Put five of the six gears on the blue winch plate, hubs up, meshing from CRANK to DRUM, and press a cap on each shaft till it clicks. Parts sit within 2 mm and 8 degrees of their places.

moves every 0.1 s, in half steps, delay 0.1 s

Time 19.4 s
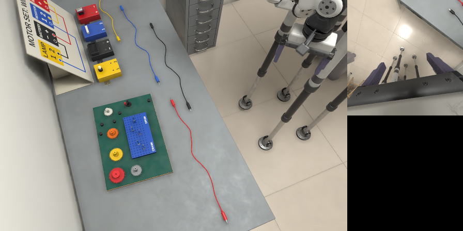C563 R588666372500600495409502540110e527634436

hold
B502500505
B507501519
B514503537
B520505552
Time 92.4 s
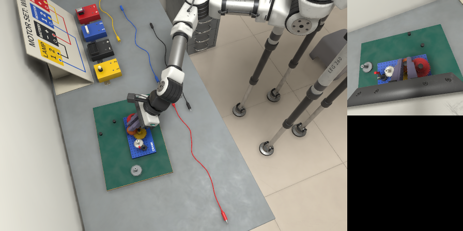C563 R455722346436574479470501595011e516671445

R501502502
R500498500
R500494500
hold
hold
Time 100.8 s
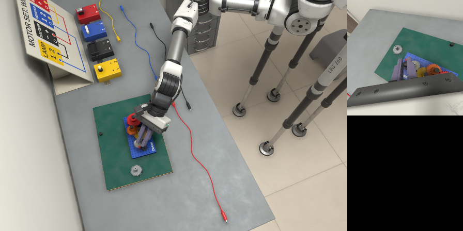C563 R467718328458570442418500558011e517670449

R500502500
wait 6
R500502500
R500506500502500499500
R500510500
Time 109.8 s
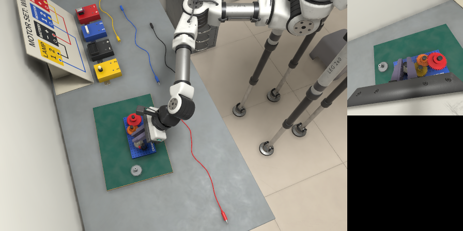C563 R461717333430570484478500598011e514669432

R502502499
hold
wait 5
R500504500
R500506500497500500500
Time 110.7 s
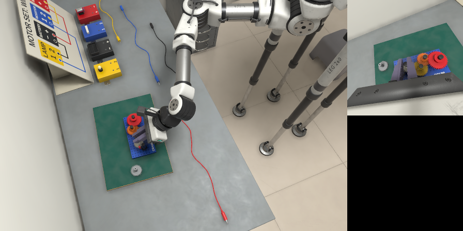C563 R461718333430570484478500598011e514669432

R500510500
R500510500
R498508501
hold
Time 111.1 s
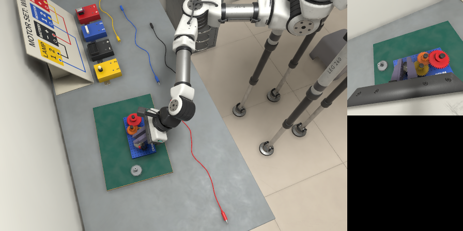C563 R461720333430570483478501598011e514670432

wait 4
R499498498
hold
hold
hold
R500504500
R500510500
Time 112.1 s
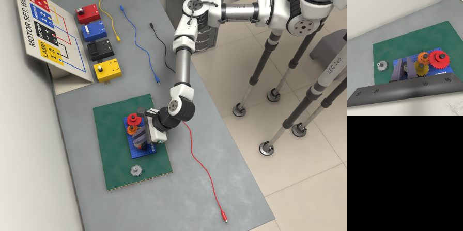C563 R461720333430570484478501598011e514670432

R500518500
R500518500
R500518500502500499500
hold
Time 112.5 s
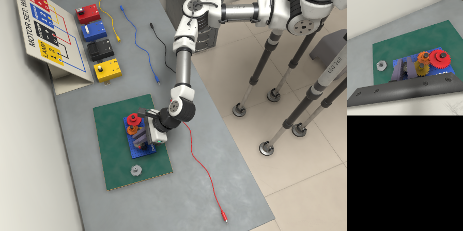C563 R461721333429569483478501598011e514671432

R499510498
R499502498
R500496500
R500494500
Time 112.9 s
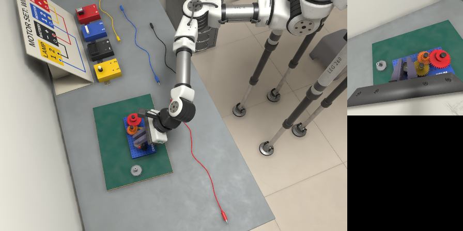C563 R461721333430570484478500598011e514671432

hold
hold
R500498500
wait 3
R500498500500500500510
R500498500500500500509
hold
hold
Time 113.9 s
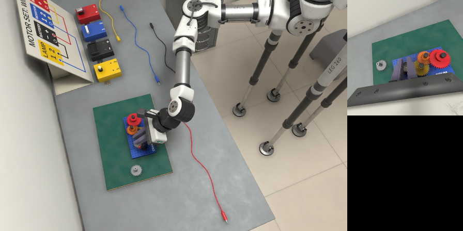C563 R461721333431570484478500598011e514671432

hold
hold
R501496502
R500478500
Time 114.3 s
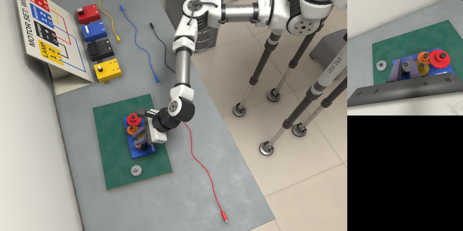C563 R461720333430570484478500598020e514671432

R501458502500500500540
R505444504500498500540
R515436511500492500540
R531434527500486500540
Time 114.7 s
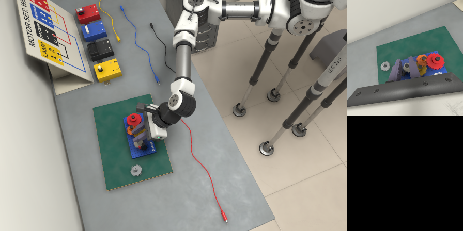C563 R462710334431570482476500597031e514665434

R545440539500480497540
R554450545500474497540
R556462544500472497536
R548472537502478499500
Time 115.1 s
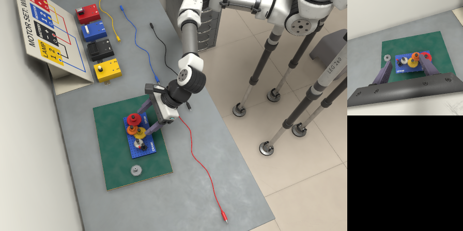C563 R473699343435571471459500591087e517660450

R535480529502484499500
R523488518500488497500
R513492511499492498500
R508496504
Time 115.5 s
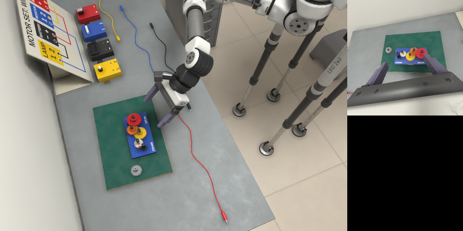C563 R479695348439571465451500587096e520659458

hold
R500500500
hold
hold
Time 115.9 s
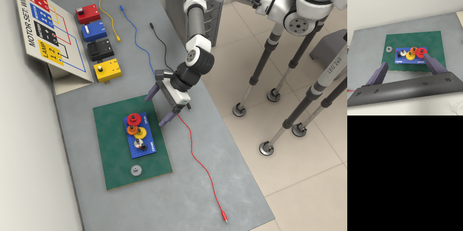C563 R479695348439571465451500587096e521659458

hold
hold
hold
hold
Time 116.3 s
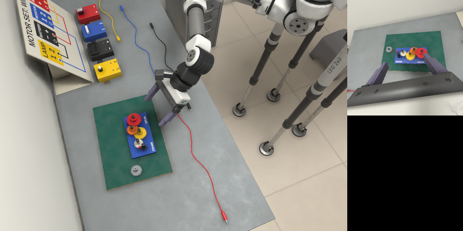C563 R479695348439571465451500587096e521659458

hold
hold
hold
hold
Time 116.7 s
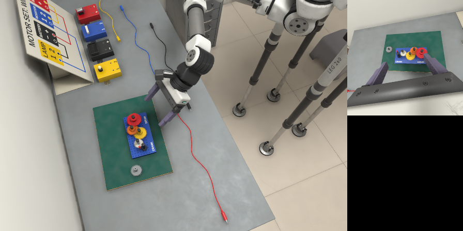C563 R479695348439571465451500587096e521659458

done
